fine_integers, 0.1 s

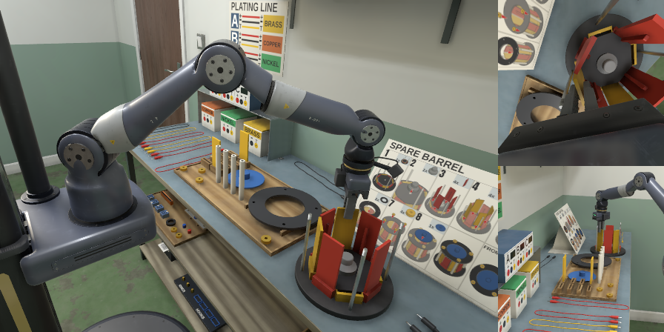R 543 -400 156, 1 -1 -100, -70 -71 0, 13. Base. Camera -72 -756 605, 56 70 -45, 79 -61 4
54320,-39974,15574,29015,-11936,112,1290,0,0,0

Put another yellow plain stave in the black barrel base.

54383,-39739,18415,29011,-11934,135,1291,-2,14,0
